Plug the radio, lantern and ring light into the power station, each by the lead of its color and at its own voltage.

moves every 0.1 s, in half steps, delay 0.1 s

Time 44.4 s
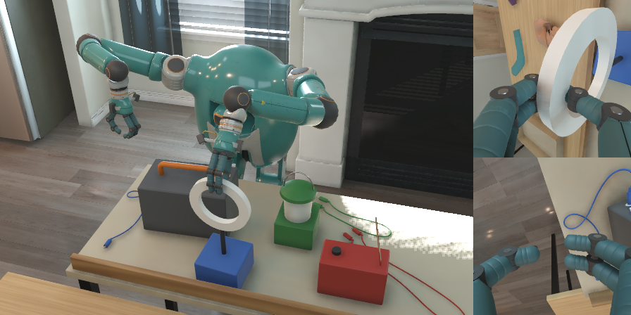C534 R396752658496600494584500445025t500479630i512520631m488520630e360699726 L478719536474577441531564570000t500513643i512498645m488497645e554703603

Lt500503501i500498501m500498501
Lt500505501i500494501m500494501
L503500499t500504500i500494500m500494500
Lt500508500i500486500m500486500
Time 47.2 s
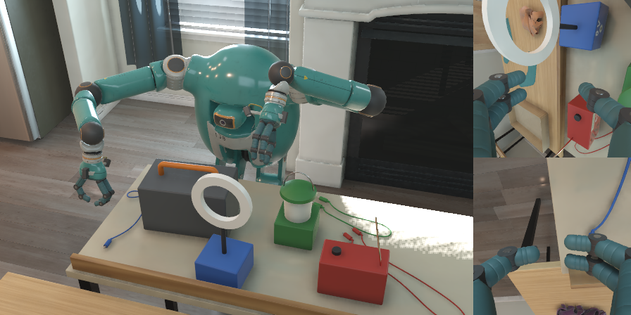C534 R379779597492597478593500464025t500479630i512520631m488520630e363727684 L511716567474576440531565570060t500540645i512462647m488462647e591701615

R530520419521492490500 L578526559
R530518432521492490500 L582528564
R527518446520494492500 L586530568
R519516467511498496500 L579526565
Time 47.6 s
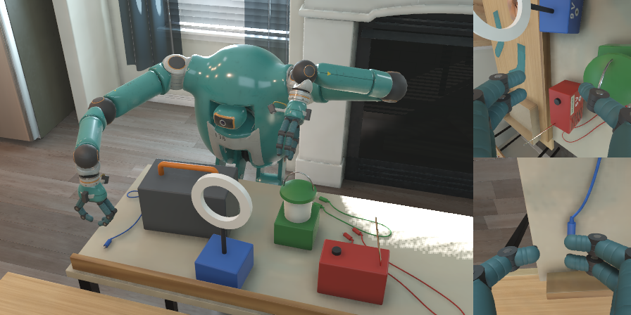C534 R385784580500600494595498470025t500479630i512520631m488520630e379730661 L529722581475576441531565570060t500540645i512462647m488462647e610700633

R508512484 L567520554
R498508495 L547516540e525474600
L530510524e513488563
R498502499500500500500 L515504510502500501500
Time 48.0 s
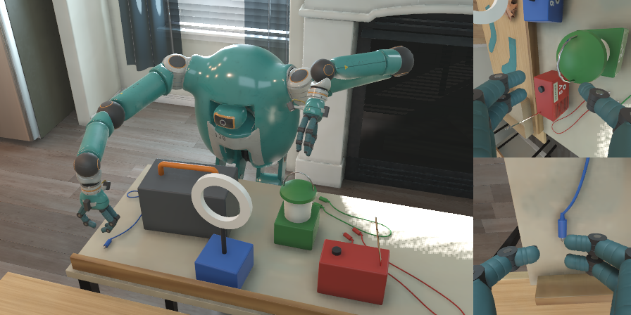C534 R387786577501600497595498470025t500479630i512520631m488520630e388730654 L542726591475576441531565570060t500540645i512462647m488462647e621691661

hold
L501502498
hold
R502502501
